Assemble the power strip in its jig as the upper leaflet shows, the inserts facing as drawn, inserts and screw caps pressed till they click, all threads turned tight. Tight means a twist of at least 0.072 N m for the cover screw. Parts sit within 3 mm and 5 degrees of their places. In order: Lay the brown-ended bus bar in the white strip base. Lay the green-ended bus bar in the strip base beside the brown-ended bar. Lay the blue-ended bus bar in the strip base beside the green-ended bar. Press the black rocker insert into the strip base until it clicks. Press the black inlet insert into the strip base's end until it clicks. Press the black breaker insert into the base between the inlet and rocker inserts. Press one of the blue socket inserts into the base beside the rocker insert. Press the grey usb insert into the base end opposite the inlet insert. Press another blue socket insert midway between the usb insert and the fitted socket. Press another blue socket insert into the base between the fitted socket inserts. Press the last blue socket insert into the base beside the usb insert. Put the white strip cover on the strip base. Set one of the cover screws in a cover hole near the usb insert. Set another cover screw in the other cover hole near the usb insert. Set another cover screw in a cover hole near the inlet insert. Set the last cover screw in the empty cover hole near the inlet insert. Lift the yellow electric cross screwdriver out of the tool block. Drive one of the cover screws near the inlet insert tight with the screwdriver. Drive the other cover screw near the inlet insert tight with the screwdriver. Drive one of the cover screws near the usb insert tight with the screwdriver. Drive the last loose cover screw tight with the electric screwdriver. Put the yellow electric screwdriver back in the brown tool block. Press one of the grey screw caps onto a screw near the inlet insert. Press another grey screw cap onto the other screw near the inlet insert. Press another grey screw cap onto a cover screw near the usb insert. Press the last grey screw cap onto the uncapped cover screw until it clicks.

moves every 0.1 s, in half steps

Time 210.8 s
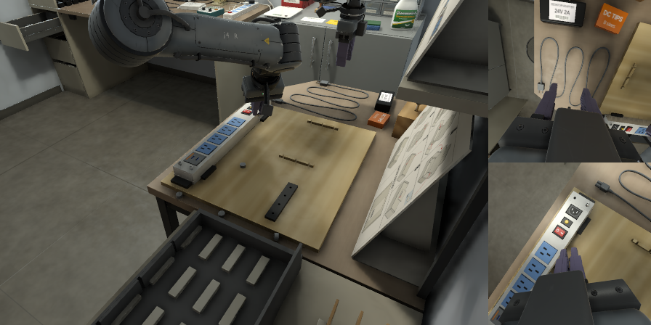C539 R507612448491586550599500517008e460532368 L576599494500600500449500414047e491542526

R501484579538562501500
R502486578538562498500
R503486575538562493500
R507482573535562488500
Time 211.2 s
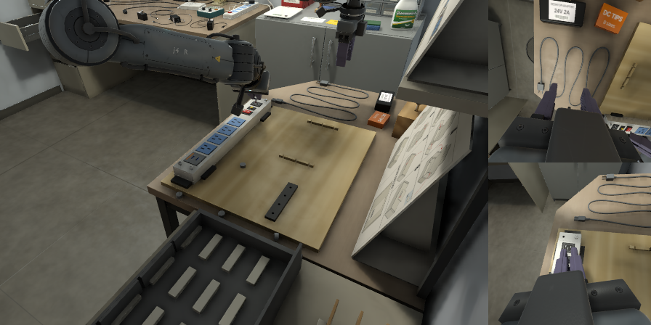C539 R508609465521568570596501471008e438535373 L576599494500600500449500414047e491542526

R507482570533562485500
R507484566531560481500
R506490552524554481500
R505498539516542484500
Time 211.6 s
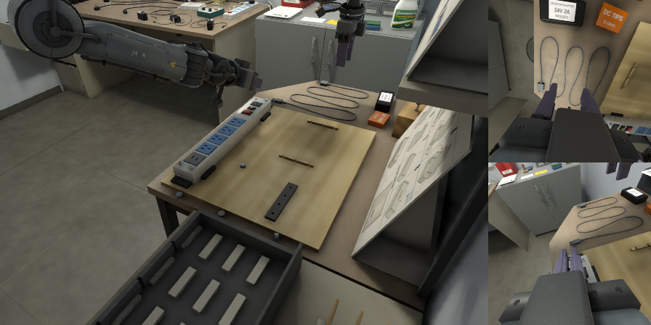C539 R509606478557549566576501435008e419536388 L576599494500600500449500414047e491542526

R503502524509526488500
R502504511505514492500
R499504503
hold
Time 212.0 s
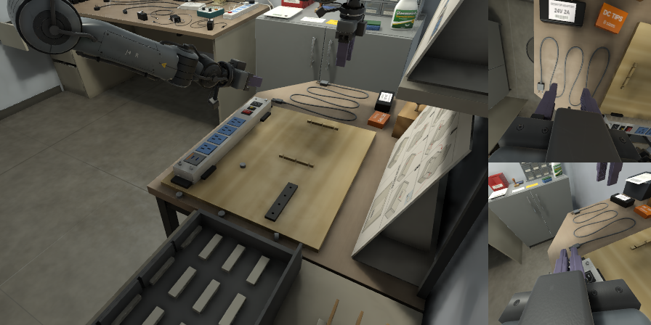C539 R509607481565543562569500428008e415536396 L576599494500600500449500414047e491542526

hold
hold
R499510498
R501520497
R501524497
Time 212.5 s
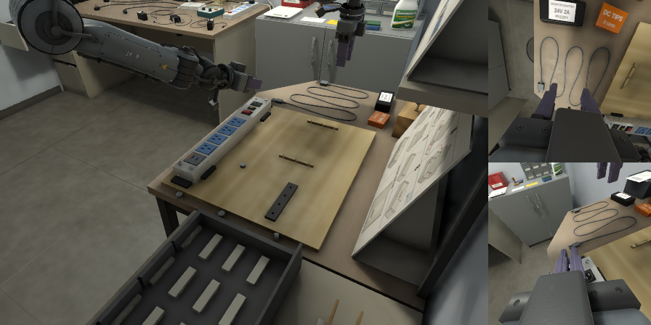C539 R509609480565544562569500428008e416536396 L576599494500600500449500414047e491542526

R499522498
R498518501501500502500
R500514500
R500510500
